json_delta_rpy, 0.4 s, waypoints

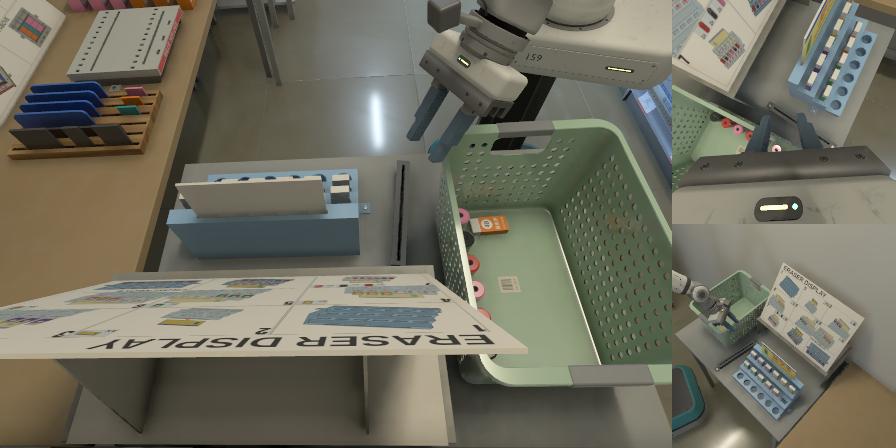R 576 -188 1037, 42 -31 -85, -65 -76 -4, 36. Camera 931 -164 1427, -45 -22 -86, -32 94 -7

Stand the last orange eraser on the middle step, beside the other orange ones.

{"arm": {"position": {"x": -7.3, "y": 75.9, "z": -17.7}, "rotation": {"roll": 6.3, "pitch": 12.2, "yaw": -11.2}}}
